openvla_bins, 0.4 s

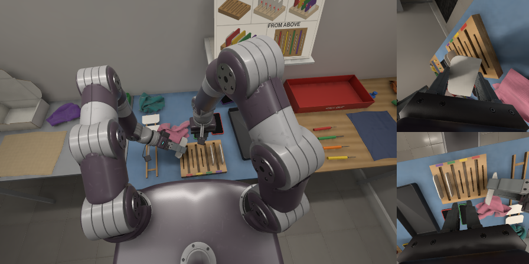R 15 20 754, -1 49 87, -99 10 -7, 19. L -85 76 817, 79 35 51, -48 -16 86, 59. Base. Head -3 60. Camera 1666, 0 -50 -87

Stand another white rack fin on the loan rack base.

128 128 128 128 128 128 52 142 131 120 97 151 88 130 128 128 128 128 128
